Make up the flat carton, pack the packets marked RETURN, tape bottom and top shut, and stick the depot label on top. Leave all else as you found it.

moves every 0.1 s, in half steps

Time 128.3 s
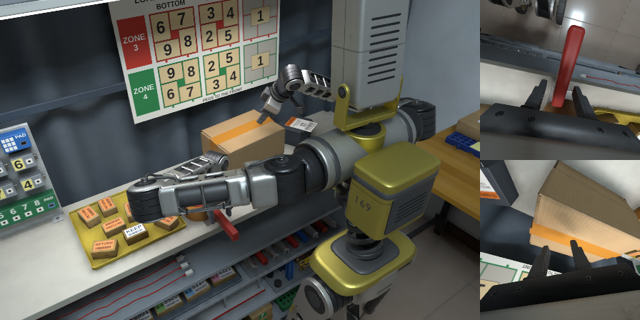C535 R513664544462585536471526408044e593650546 L476711473500600500414500448050e444639412

R540514542463450465500e549464519 L494398524505526488500
R539512538458444478503 L488420542510546478503
R535504533456442498500 L482438557515560472500
R531498531455444514504 L483444567524566467500
R528494534460446533500 L484444571537568466500
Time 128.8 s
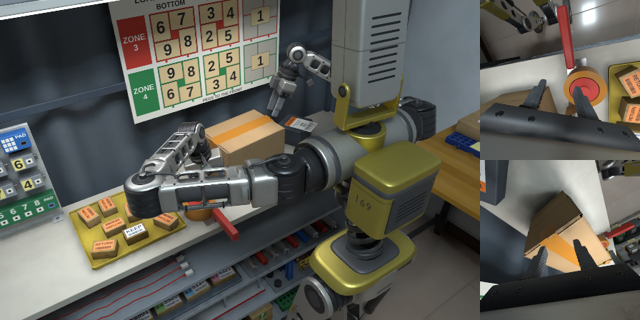C535 R523665554461590482523490403051e605648549 L473691487526596510404527496053e444633411

R525494536466450547503 L482444569547566469500
R523498540475458560500 L480444569555562472500
R522506542480466569500 L479440572563558473503
R514522535484476571500 L478438570574552477500
R504538523483484567500 L477438569581544482500
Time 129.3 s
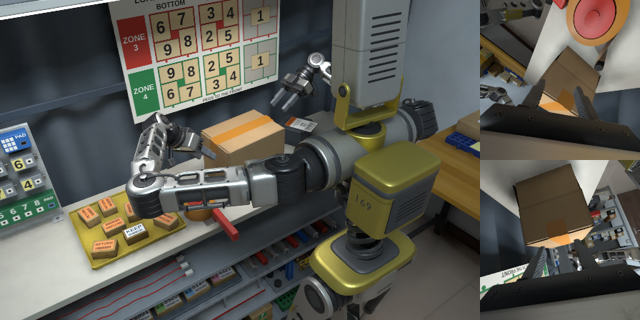C535 R528667564430549448558496419054e614661545 L467675506560571537427529562056e444636413

R486560499476492559500 L479448565585534483500
R473574483472498547503 L486468561583524480500
R480554485481500527500 L507522549568512469500e508560519
R492520494495500509500 L525566536549502459500e515576521
L521558519528498471500
